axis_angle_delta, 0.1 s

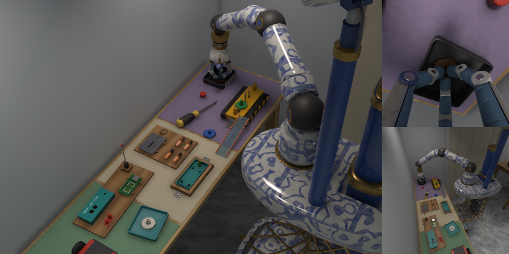R 559 -338 792, 0 1 -100, 100 -6 0, 5, tips 0 -10 146, 10 5 146, -8 5 146. Base. Camera -288 1042 2102, 42 -57 -70, -84 -55 -6

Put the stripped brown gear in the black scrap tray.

position: -0.1 0.0 -0.1; rotation: 0.00 0.00 1.00 0.5; gripper: 0.0; thumb: 0.0 0.1 -0.1; index: -0.2 -0.1 -0.1; middle: 0.1 -0.1 -0.1
base: 0.0 0.0 0.0
